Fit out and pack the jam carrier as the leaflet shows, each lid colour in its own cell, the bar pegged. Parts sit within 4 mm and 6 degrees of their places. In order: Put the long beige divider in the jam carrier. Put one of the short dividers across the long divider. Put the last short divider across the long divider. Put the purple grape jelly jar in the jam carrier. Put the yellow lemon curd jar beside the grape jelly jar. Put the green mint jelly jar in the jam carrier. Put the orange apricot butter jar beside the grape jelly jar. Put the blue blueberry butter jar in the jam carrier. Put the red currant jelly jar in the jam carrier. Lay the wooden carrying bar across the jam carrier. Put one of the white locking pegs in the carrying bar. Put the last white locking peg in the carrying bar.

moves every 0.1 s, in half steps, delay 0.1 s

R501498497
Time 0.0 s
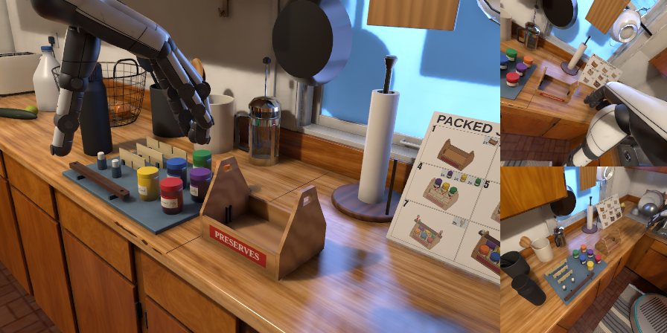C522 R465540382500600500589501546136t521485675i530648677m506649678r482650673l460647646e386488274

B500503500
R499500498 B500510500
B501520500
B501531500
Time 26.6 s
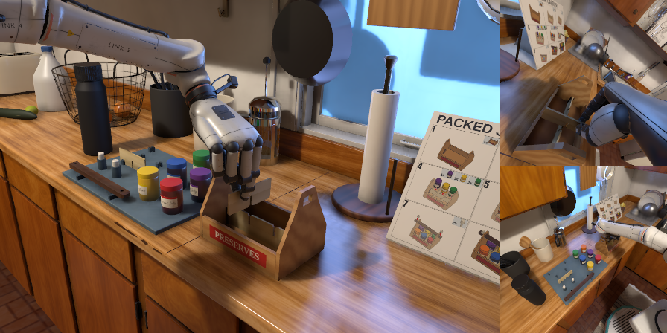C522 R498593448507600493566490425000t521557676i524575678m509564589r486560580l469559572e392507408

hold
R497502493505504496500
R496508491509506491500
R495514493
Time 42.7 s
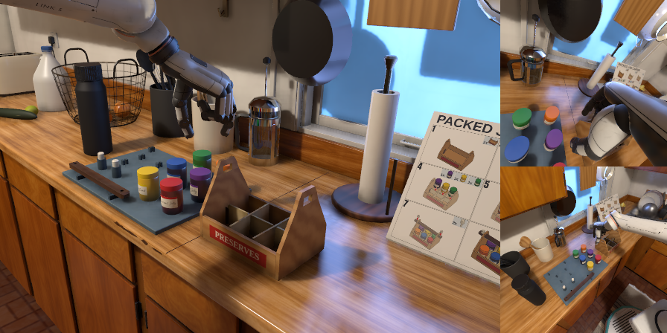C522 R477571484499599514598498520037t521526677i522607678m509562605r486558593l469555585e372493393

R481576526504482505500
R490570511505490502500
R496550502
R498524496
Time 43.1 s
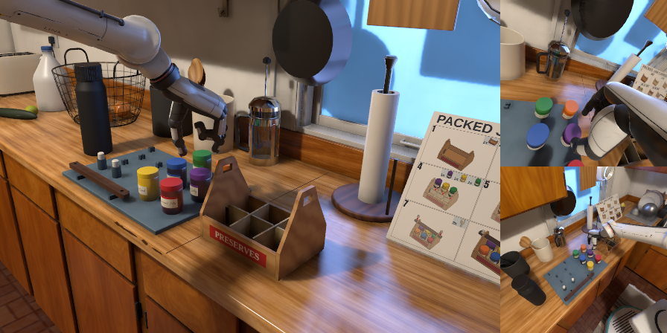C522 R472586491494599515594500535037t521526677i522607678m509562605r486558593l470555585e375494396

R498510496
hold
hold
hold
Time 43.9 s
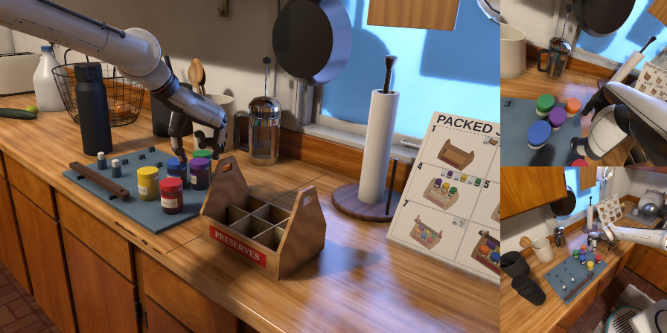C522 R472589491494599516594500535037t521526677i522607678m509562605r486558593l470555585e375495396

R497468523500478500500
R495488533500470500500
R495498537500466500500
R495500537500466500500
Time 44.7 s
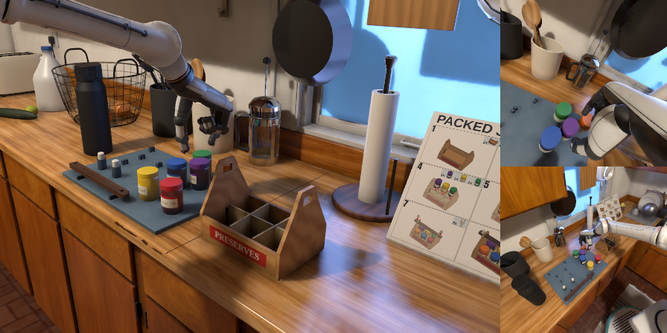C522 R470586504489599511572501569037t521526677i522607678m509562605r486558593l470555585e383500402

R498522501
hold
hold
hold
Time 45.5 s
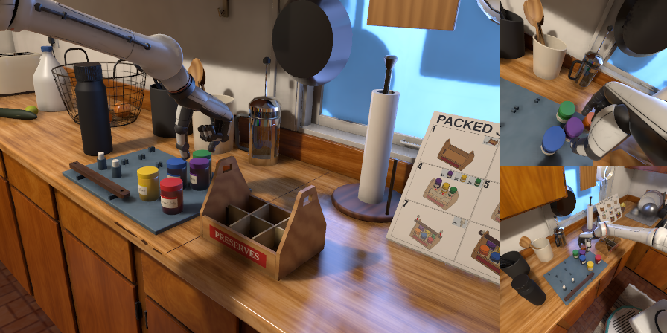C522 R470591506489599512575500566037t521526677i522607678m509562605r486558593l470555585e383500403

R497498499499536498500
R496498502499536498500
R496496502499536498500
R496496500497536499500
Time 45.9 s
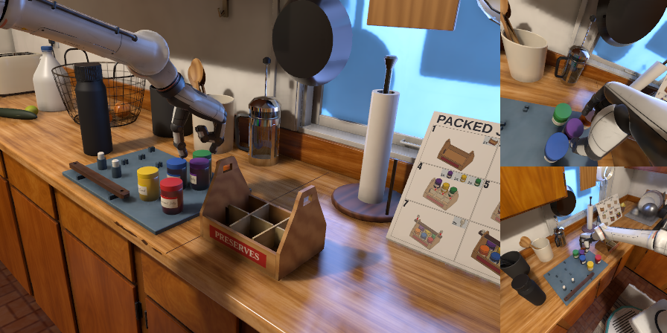C522 R470591506492598515590500544037t521526677i522607678m509562605r486558593l470555585e380499404

R497496499497536499500
R497498499499536498500
R496498502499536498500
R496498502500536500500
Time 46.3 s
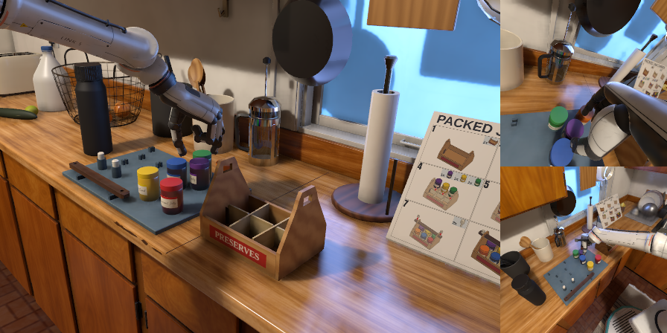C522 R470591507497599517598500518037t521526677i522607678m509562605r486558593l470555585e378500407

R496498500500536500500
R497498499497536499500
R496498500497536499500
R496500502498536501500
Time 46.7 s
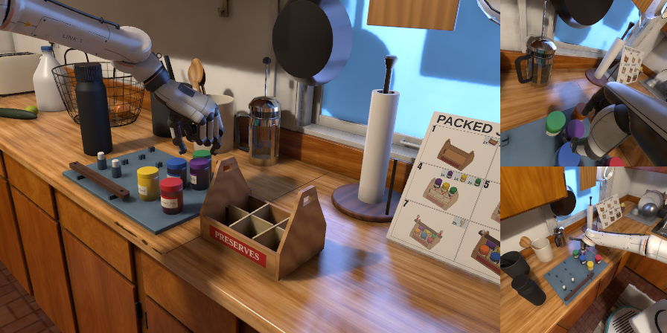C522 R469591507501599517600500490037t521526677i522607678m509562605r486558593l470555585e378502412

R496498502500536500500
R496498500498536501500
R496498500498536501500
R496500502498536501500
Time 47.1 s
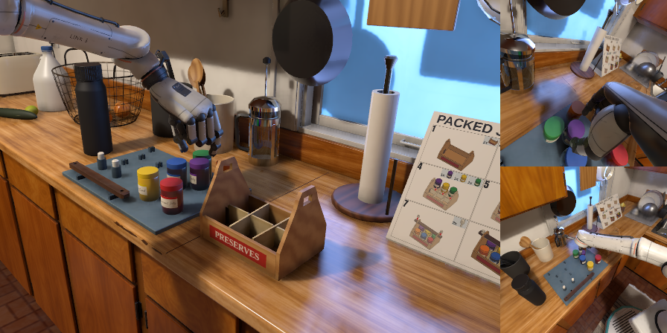C522 R469591507506599516593500464037t521526677i522607678m509562605r486558593l470555585e379506418

R498500501498536501500
R496502502498534501500
R496518500500526500500
R497536499500518500500
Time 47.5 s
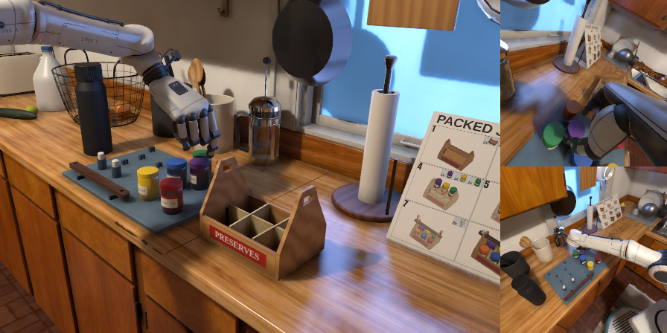C522 R469591508509599513580500440037t521526677i522607678m509562605r486558593l470555585e381514426

R499542498
R499538498
R498520496
hold
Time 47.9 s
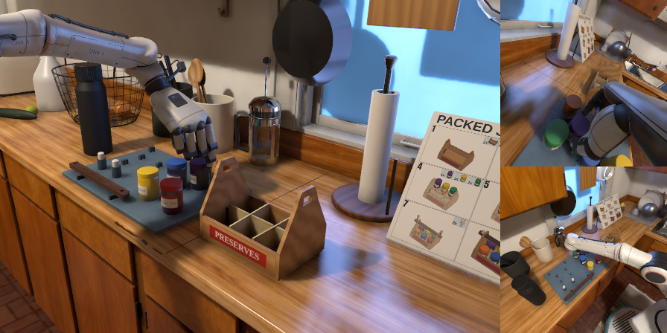C522 R469599508511599513575500434037t521526677i522607678m509562605r486558593l470555585e383518430

hold
hold
hold
R499478498
R498458496
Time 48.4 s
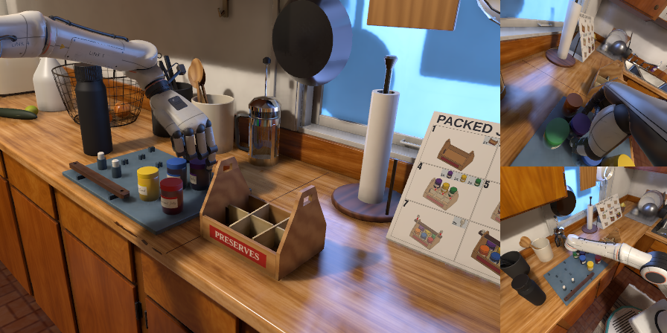C522 R469600508511599513575500434037t521526677i522607678m509562605r486558593l470555585e383518430

R500454496500490500500
R500466496500480500500
R503480497500472500500
R503492497499466498500
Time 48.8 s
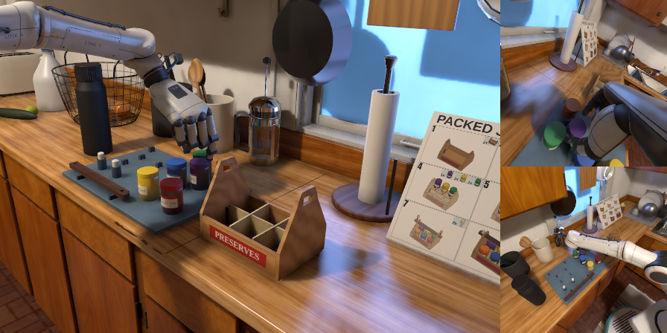C522 R469592508509599513580500440037t521526677i522607678m509562605r486558593l470555585e381514427

R500498496500464500500
R500496496502464499500
R502496495502464499500
R502496495502464499500
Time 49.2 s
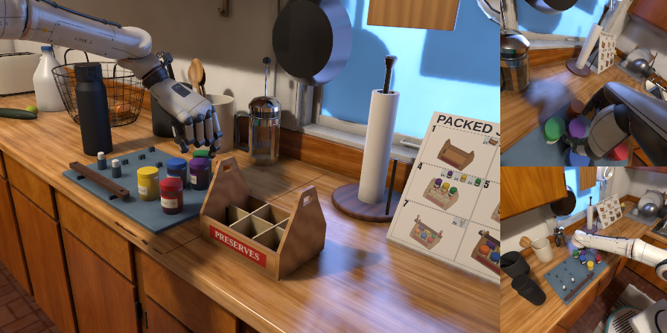C522 R469592508506599515593500463037t521526677i522607678m509562605r486558593l470555585e379508420

R500496496502464499500
R500496496502464499500
R502498495502464499500
R503498497502464499500
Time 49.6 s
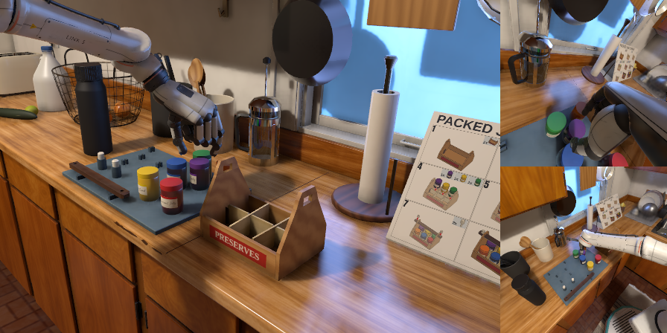C522 R469592508502599516599500490037t521526677i522607678m509562605r486558593l470555585e378503413

R503498497502464499500
R500496496503464501500
R500498496501464502500
R503496497502464499500
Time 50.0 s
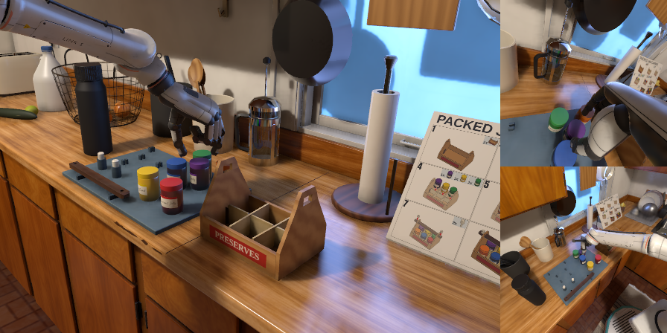C522 R470592507497599516598500517037t521526677i522607678m509562605r486558593l470555585e378500408

R503498497502464499500
R502498495503464501500
R503498497503464501500
R503496497503464501500
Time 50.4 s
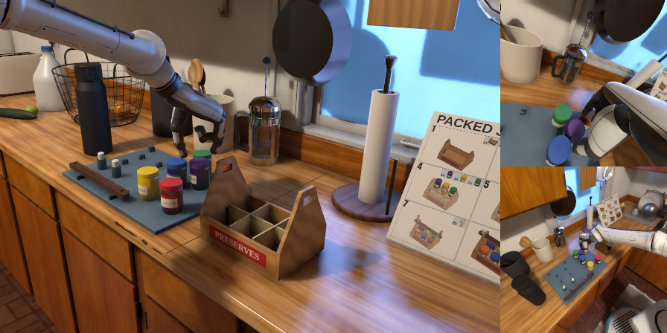C522 R470592507493599514590500543037t521526677i522607678m509562605r486558593l470555585e380500405

R503498497501464502500
R501502497501466502500
R501516497503476501500
R501530497503486501500
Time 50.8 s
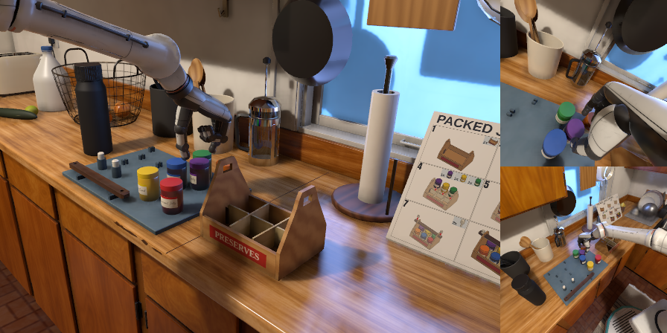C522 R470592507489599511575501566037t521526677i522607678m509562605r486558593l470555585e384501405

R499538498
R499534498
R498518496502500499500
hold
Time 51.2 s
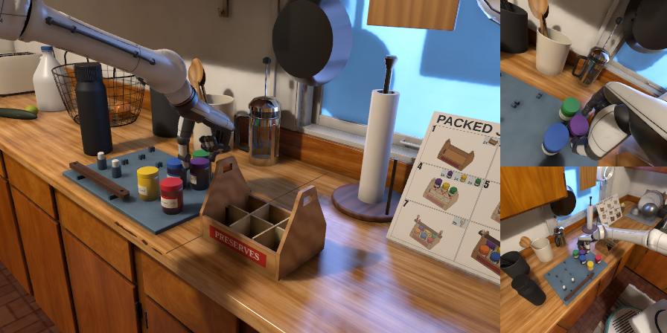C522 R471599507488599511571501570037t521526677i522607678m509562605r486558593l470555585e386503406

hold
hold
R499500498t500504500i500498500
Rt500506500i500492500
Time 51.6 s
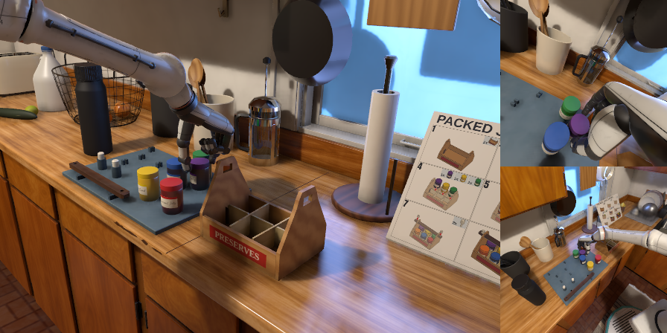C522 R471600507489599512571500570037t521526677i522607678m509562605r486558593l470555585e386503406

R499500498i500490500
Rt500505500i500496500
Rt500501500
Rt501515497i501486497m500500498r500500498l501500498
Rt502529492i503471492m500500495r500500496l501501496
R498494496t503539487i505462487r500500496
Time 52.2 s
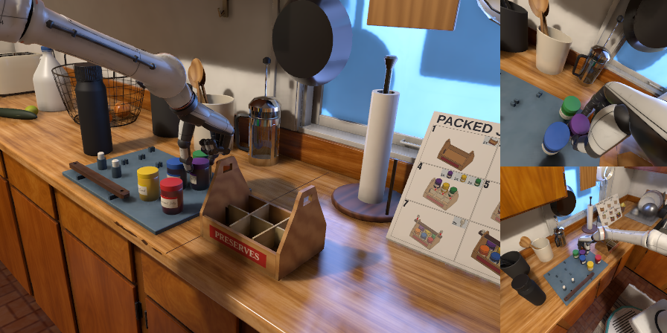C522 R471600507489599512571500570028t521532677i522601678m509562605r486558593l470555584e386503406

R498472496t503537489i505463488m500500495r500500496l501501496
R498442496m500500496r500500496l501501497
R502414495t503534490i505465489m500500496r500501496l501501497
R507396490t503531491i505468491m500500496r500501496l500501497
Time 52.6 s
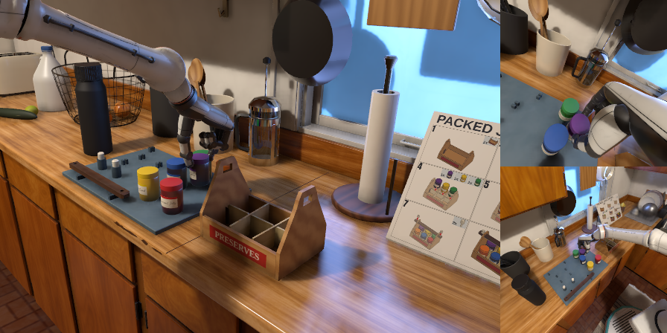C522 R470595507489599512571500570025t521534676i521600678m509562598r486558588l470557579e385502405

R512392482t502528492i504472492m500500496r500501496l500501497
R517392475t502525493i504474493m500500496r500501496l500501497
R525402463t502524494i504476494m500500496r499501496l500501497
R536410453t502523494i504477494m500501497l500501497
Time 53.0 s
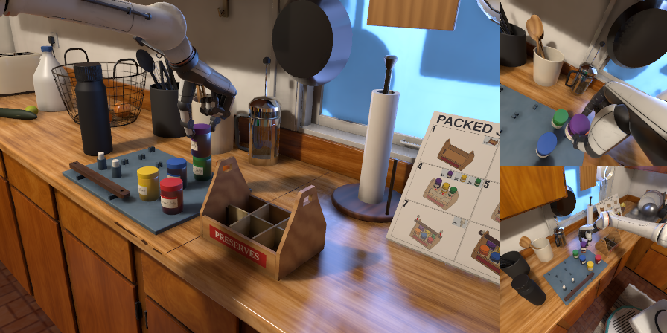C522 R473573504489599512571499570026t521534676i521600678m509562593r486559583l470558575e383499401

R548428440i503476494m500501497r499502498
R557446427t502524494i503475494m500502498
R562468418501498502500t501525493i503474493r500502499
R566484416
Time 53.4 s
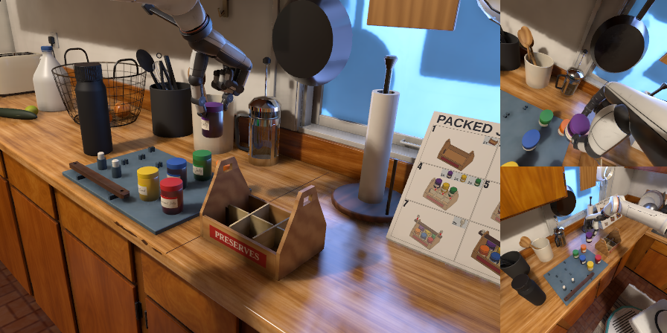C522 R483558492489599512571499570027t521534676i521600678m509563589r485560580l469559572e385499397

R567494415
R565500414
R560512419
R554528430
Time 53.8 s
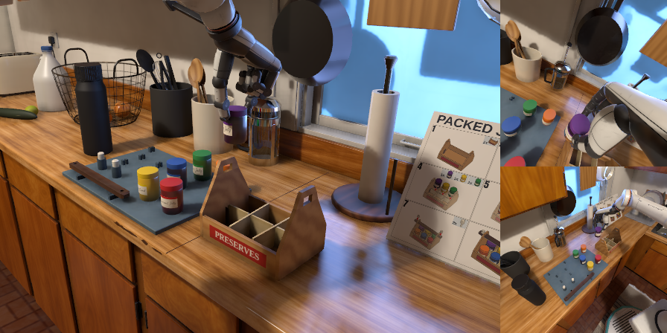C522 R497557474488599512570500571027t521534676i521600678m509564589r486561580l469559572e392501393

R535562456
R512588484500500500500
R497598499
R496592500
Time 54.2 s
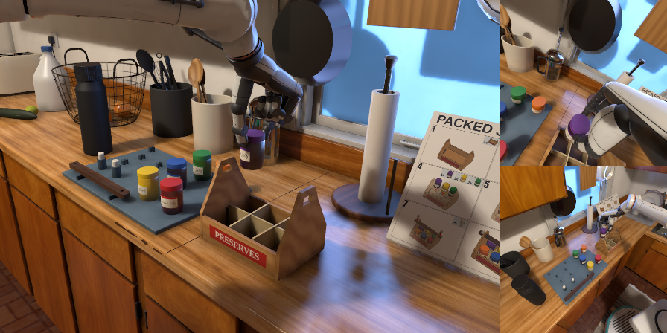C522 R505569464487598513570500571027t521534676i521600678m509564589r486561580l469559572e397503390

R497568499
R497546499
R497520499
hold
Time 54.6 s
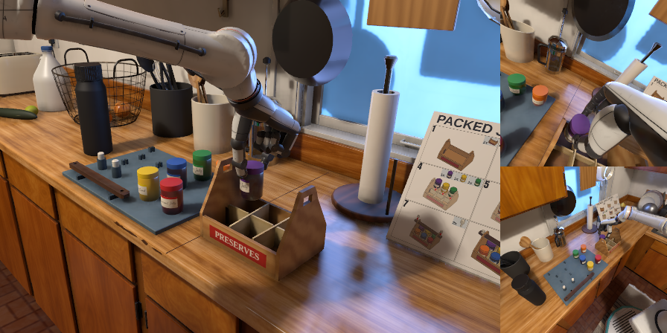C522 R505585464488598512570500571027t521534676i521600678m509564589r486561580l469559572e398504391

hold
hold
hold
R495506498
R493518499502500499500
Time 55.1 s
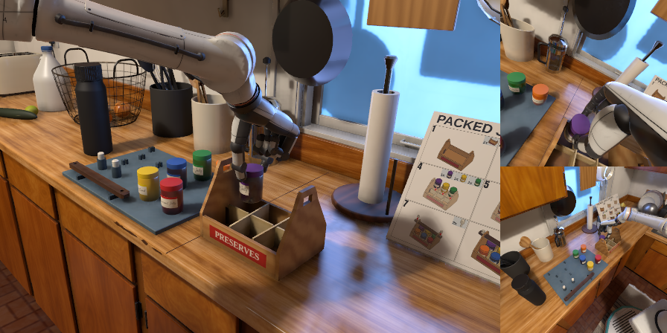C522 R505586464488598512570500571027t521534676i521600678m509564589r486561580l469559572e398504391

R493532499
R497542499
R499546498
R499544498
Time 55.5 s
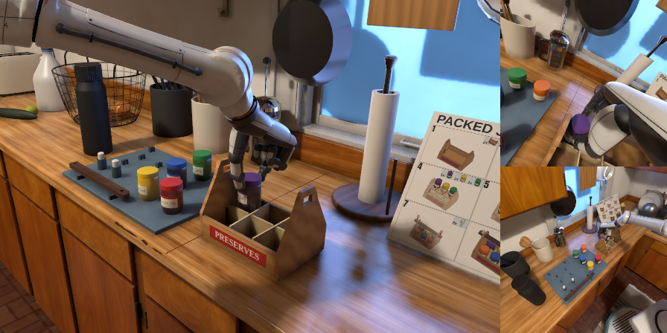C522 R504593464488598513570499571027t521534676i521600678m509564589r486561580l469559572e399505391

R497532499
R497520499
R497508499t503526494
hold
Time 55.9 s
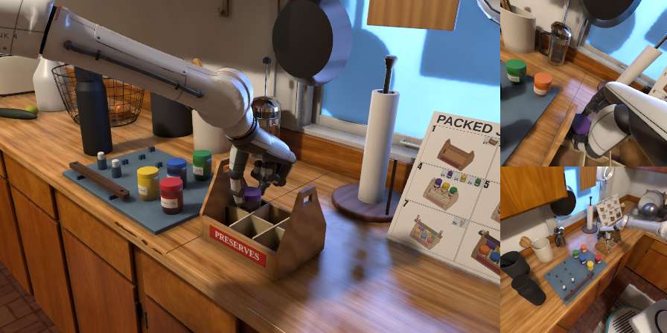C522 R504601464488598513570499571027t521534676i521600678m509564589r486561580l469559572e400506392

hold
Rt502520496i503480495
Rt501507499i501493499
R499498498t500499500i500501500
Rt500499500i500501500
Rt500498500i500502500
R499494498t500498500i500502500
R499472498t500494500i500505500m500499503r500499502l500499502
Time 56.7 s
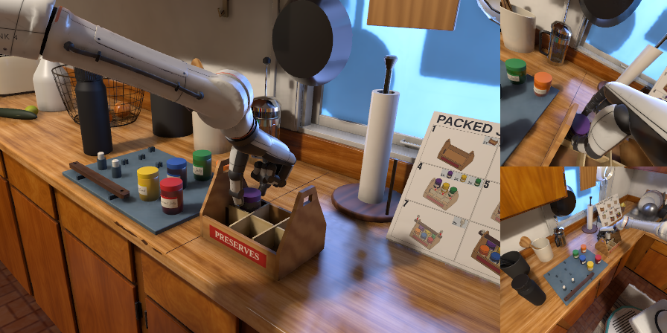C522 R504601464488598513570499571031t521531677i521603678m509564589r486561580l469559572e401506392

R497442499m500499508r500500505
R495414498m500499508r500498505l501497507
R489398500m500500509r500495506l501498504
R473396508498502501500m500499508r500497506l502497505
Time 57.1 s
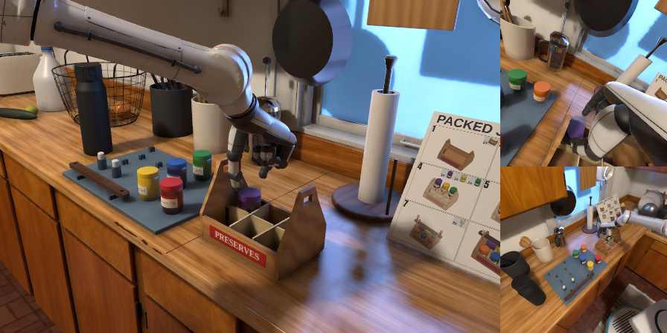C522 R504588464489598513571499571038t521526677i521607678m509563596r486559585l469557577e398504391

R453408517497506499500m500499507r500498505l501498504
R429432527495508498500
R409454536494510496500m500500502r500500503l500500503
R398478541491512495500
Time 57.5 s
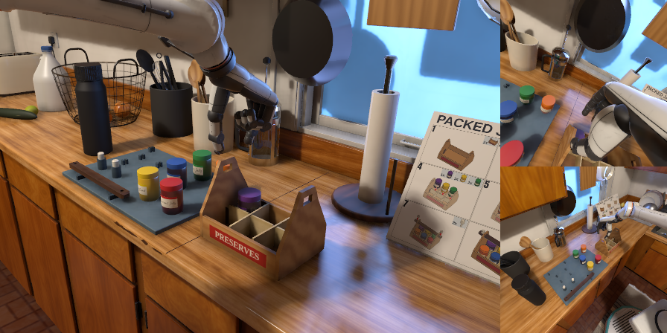C522 R492571469491599512574499567038t521525677i521607678m509562604r486556591l470554582e387498389

R396492542491512495500m500500501r500501502l500501502
R394498543492512497500r500501502l500501502
R396498542492512497500
R397500539492512497500
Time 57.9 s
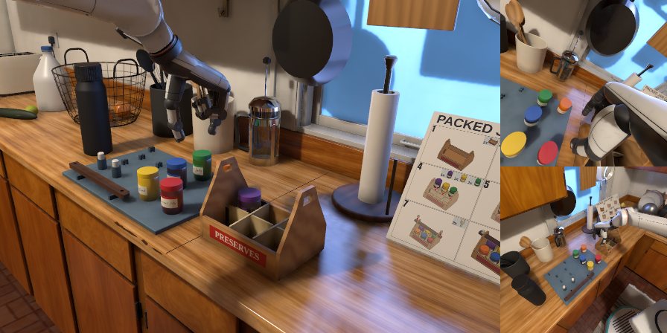C522 R470569478495600507580500559038t521525677i521607678m509562605r486557593l469555584e370491387

R397504539492512497500
R401518539493510499500
R409538536493510499500
R431564526494508501500
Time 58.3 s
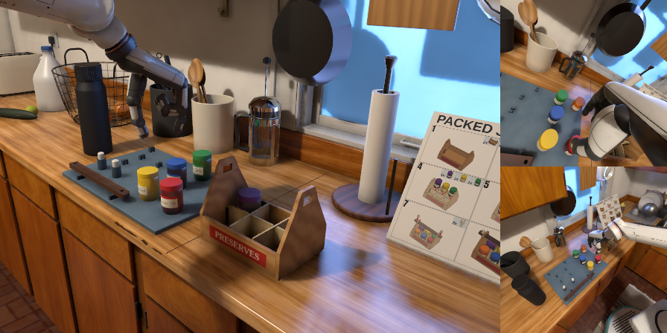C522 R449572487499600502585500552038t521525677i521607678m509562605r486557594l469556585e361489384

R455578518496504502500
R479570507498502501500t500501500
R491550500
R498524496
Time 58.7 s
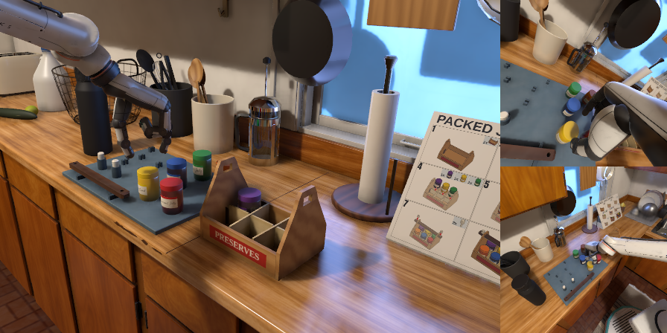C522 R440587491500600499587501549038t521526677i521607678m509562605r486557594l469556585e360490388

hold
hold
hold
hold
R499524498
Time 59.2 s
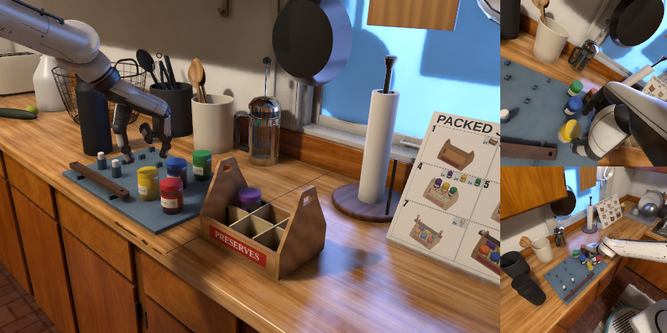C522 R440589491499600499587501549037t521526677i521607678m509562605r486557594l469556585e361490388

R497548499
R497554497500502500500
R499540498
R498522496
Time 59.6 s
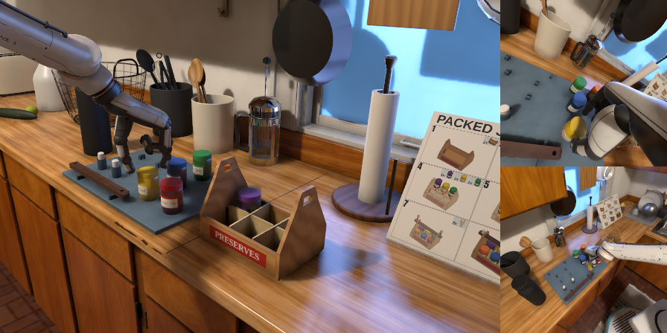C522 R440597491499600499587501549037t521526677i521607678m509562605r486557594l469556585e362491391

hold
hold
hold
R501500497t500503500i500497500
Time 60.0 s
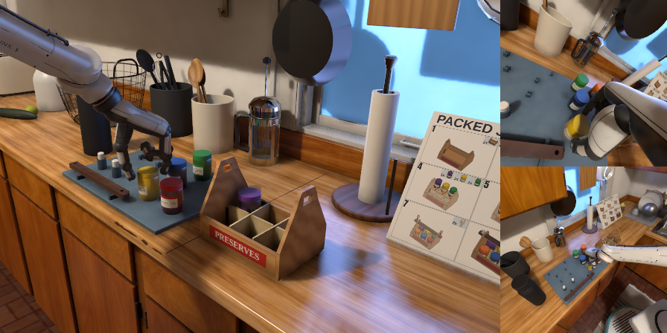C522 R440600491499600499588501548037t521526677i521607678m509562605r486557594l469556585e363491392

Rt500505500i500491500
Rt500505500i500495500
R499498498t500505500i500495500
Rt500504500i500499500
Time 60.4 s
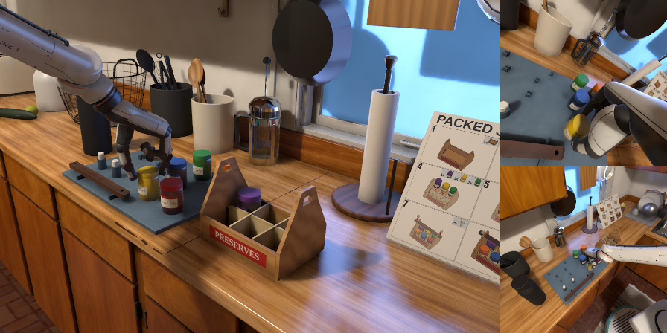C522 R440600491499600499588501548030t521531677i521602678m509562605r486557594l469556585e363491392

Rt501506499i501493499l501500499
Rt502520496i503478495m500500496r500500496l501500497
R499494498t504534490i505465489m500499495l501501496
R499470498t503537488i505462487r500500496
R500440496t504538489i505463488m500500495r500500496l501501496
R508410492500498500500t503536489i505464488m500500495r500500496
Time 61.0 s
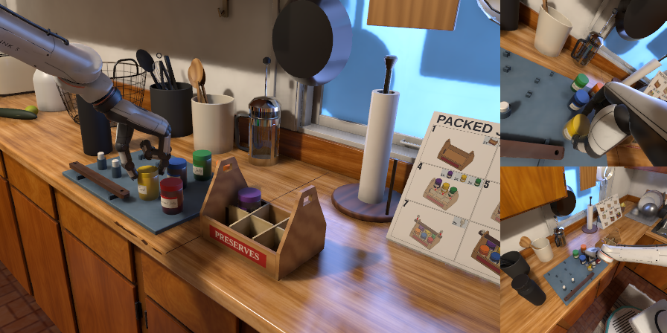C522 R440599491499600499588501548026t521533676i522600678m509561601r486557590l470556581e363491391

R515396489500498500500t503534490i505466489r500500496l501501497
R526390484500496500500t503531491i504469491m500500496r500501496l500501497
R538396477500494500500t503528492i504471492m500500496r500501496l500501497
R555408471500494500500t502527493i503473493m500500496r499501496l500501497
